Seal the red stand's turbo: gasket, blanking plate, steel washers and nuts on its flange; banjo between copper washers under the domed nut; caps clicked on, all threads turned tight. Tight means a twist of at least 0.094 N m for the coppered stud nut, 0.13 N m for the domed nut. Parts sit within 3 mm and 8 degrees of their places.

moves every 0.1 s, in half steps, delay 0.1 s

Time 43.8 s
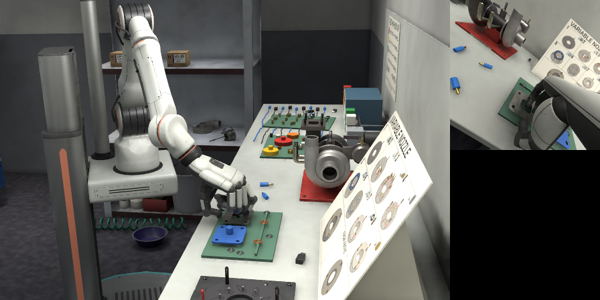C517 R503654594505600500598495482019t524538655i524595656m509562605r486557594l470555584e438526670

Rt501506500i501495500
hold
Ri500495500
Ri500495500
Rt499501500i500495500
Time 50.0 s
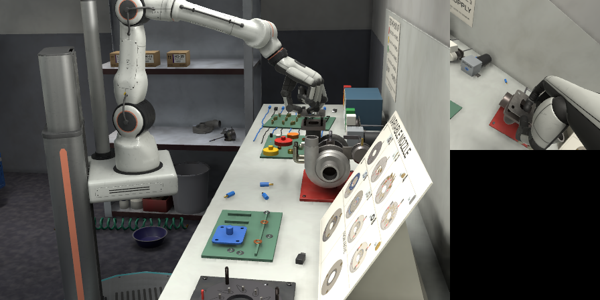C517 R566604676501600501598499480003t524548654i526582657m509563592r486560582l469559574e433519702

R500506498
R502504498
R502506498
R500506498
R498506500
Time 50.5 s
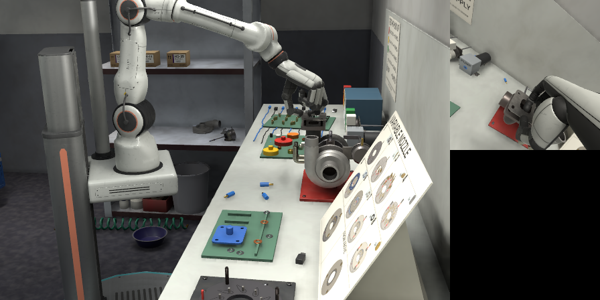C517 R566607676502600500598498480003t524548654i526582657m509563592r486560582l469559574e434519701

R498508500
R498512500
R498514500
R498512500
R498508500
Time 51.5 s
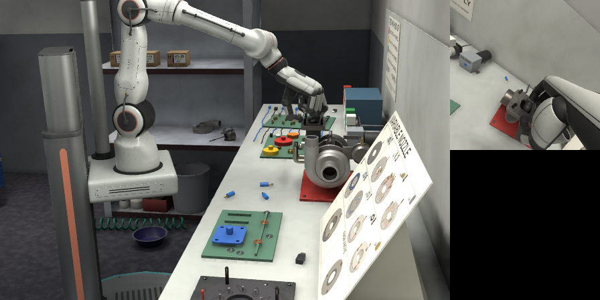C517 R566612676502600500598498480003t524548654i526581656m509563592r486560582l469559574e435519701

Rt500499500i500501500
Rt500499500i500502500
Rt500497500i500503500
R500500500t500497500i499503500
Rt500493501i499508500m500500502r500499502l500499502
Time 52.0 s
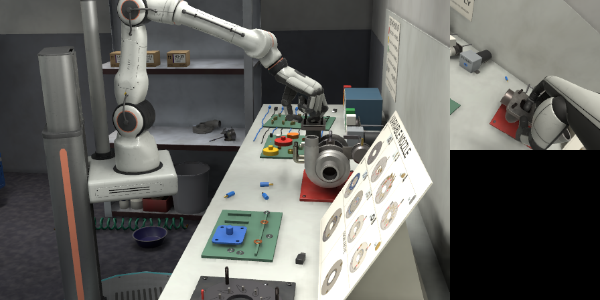C517 R566612676502600500598498480005t524547654i526583656m509563592r486560582l469559574e435519701

Rt500493500i499509500m500499507r500500504l501497504
Rt500496500m500500509r500499505l500499503
Rt500499500i499503500m500500508r499500505l501497505
Rt500501500m500500506r499501505l501498504
Rm500499504r500500503l501498504
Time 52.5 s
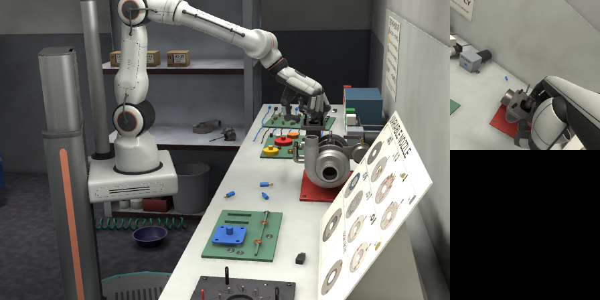C517 R566612676502600500598498480017t524539655i525593656m509562601r486559587l469556578e435519701

R498496500r500500503l501500503
R498486500r500499502
R498474500r500499502l500501502
R496460498
R492454490m500501501r500499501
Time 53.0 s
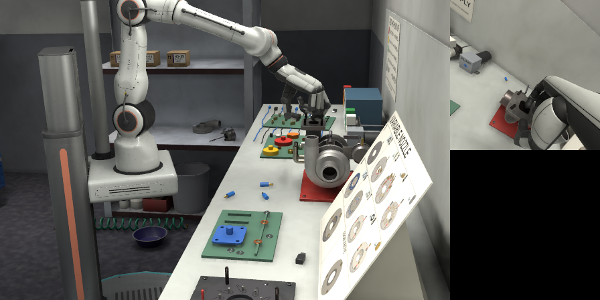C517 R566609676502600500598498480016t524540655i524593656m509561605r486558592l470555583e434519701

R476462458r500499501
R457476422
R445494400
R441512392
R439524391500500500500
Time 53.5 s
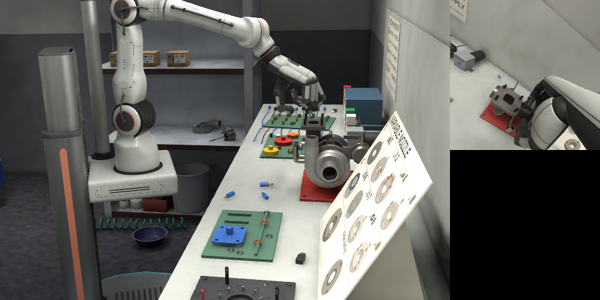C517 R558601662502600500598498481016t524540655i524593656m509562605r486557594l470555584e429519702

R439528391
R441532392498500500500
R441536394
R441538394498500500500
R443540394
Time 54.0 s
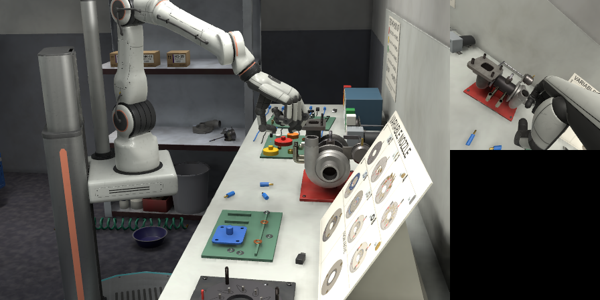C517 R542609633503600501598497481016t524540655i524593656m509562605r486557594l470555584e431519699

R445542398498500500500
R443544396
R443542398498500500500
R443546398
R445548398496500500500
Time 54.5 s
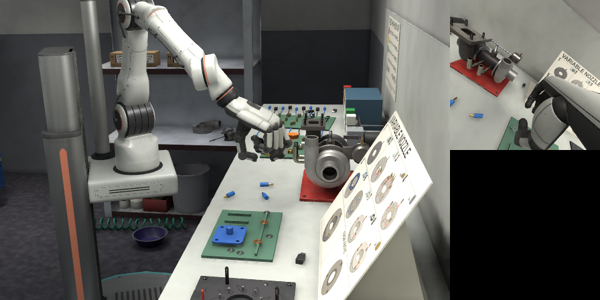C517 R526621604505600501598496481016t524540655i524593656m509562605r486557594l470555584e437521686

R447550400
R445552402498500500500
R447552404
R449554408
R453552416
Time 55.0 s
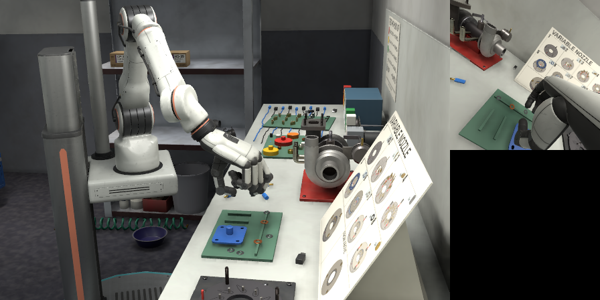C517 R511635577505600501598495482016t524540655i524593656m509562605r486557594l470555584e440529665

R463540436
R478526460496500498500
R490510484
R496504496
R500498500
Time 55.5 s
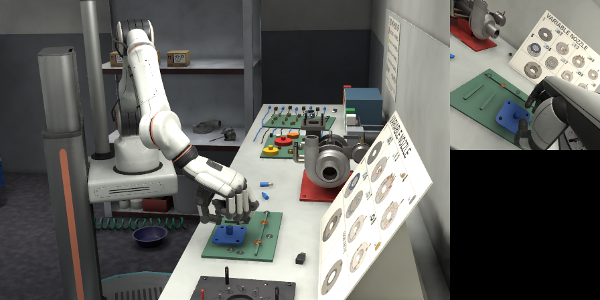C517 R503645562506600500598494482016t524540655i524593656m509562605r486557594l470555584e440537652

hold
hold
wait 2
R502498504
hold
hold
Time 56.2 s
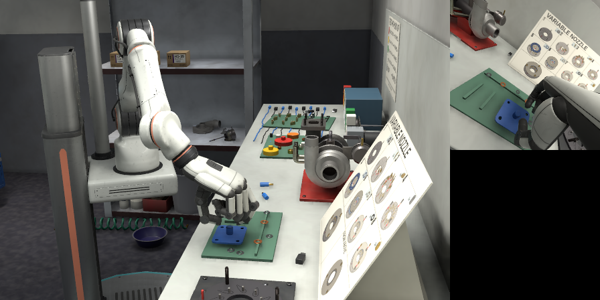C517 R503645562506600500598494482016t524540655i524593656m509562605r486557594l470555584e440536652

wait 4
R502516512
R504532520
R504536516
R502528506
R500514502
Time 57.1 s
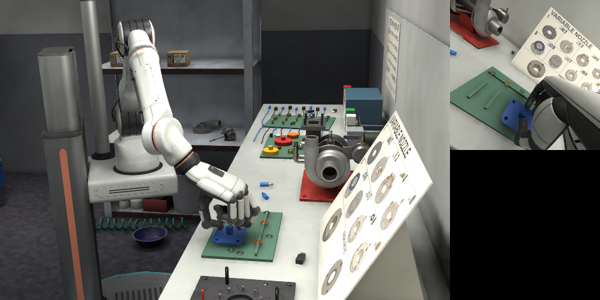C517 R504650564506600500598494482016t524540655i524593656m509562605r486557594l470555584e441537652

R500504502
hold
hold
Rt500505500i500495500
hold
Ri501495500
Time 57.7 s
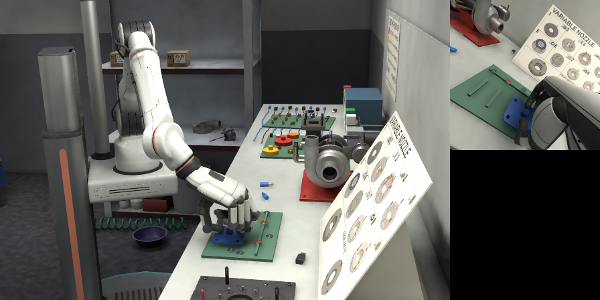C517 R504652564506600500598494482012t524543655i524591657m509562605r486557594l470555584e441538651

Rt500502500i501495500
Ri501495500
Rt500502500i500495500
Rt500503500i500495500
Rt500504500i500499500
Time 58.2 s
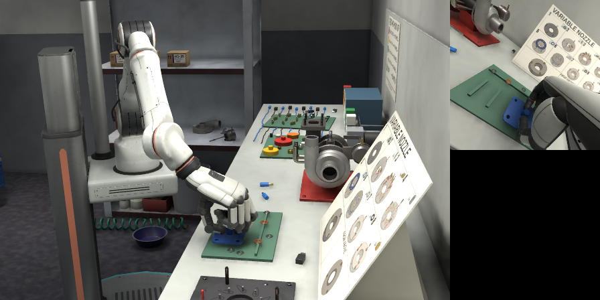C517 R504652564506600500598494482005t524547655i525584657m509562605r486557594l470555584e441538651

Rt500501499i500498499
Rt501505497i501494496m500500496r500500497l501501498
Rt501508496i502490495m500499495r500500496l501501496
Rt501510496i502490495m500500495r500500496
R500494502t501511496i502489496m500500495r500500496l501501496
R500490502m500500496r500500496l501501497
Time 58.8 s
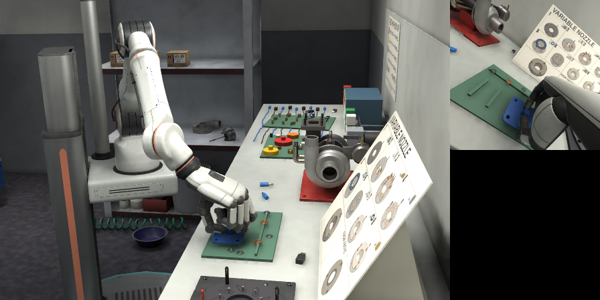C517 R504652564506600500598494482003t524548654i526582656m509562600r486557589l470556580e441538651

R500486502i502490495m500500496r500501496l501501497
R500480502m500500496r500501496l500501497
R500478502m500500496r500501496l500501497
R500480500m500500496r500501496l500501497
R500486500m500501496l500501497
